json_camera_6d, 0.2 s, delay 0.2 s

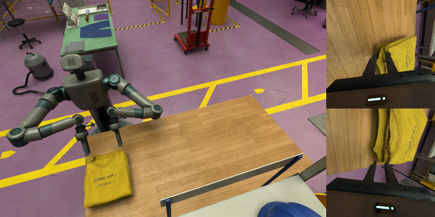R -549 326 1275, 21 96 16, 18 13 -98, 30. L -324 267 1316, 20 97 16, 17 13 -98, 30. Base. Camera 1248, -4 -66 -75
{"right": {"position": [-0.549, 0.326, 1.275], "rotation": [0.963, -0.230, 0.144, 0.177, 0.128, -0.976], "gripper": 0.030}, "left": {"position": [-0.324, 0.267, 1.316], "rotation": [0.964, -0.227, 0.142, 0.174, 0.129, -0.976], "gripper": 0.030}, "base": [0.000, 0.000, 0.000]}

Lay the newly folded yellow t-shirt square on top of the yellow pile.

{"right": {"position": [-0.552, 0.311, 1.264], "rotation": [0.962, -0.231, 0.142, 0.190, 0.198, -0.962], "gripper": 0.030}, "left": {"position": [-0.325, 0.252, 1.304], "rotation": [0.962, -0.230, 0.150, 0.195, 0.187, -0.963], "gripper": 0.030}, "base": [0.000, 0.000, 0.000]}
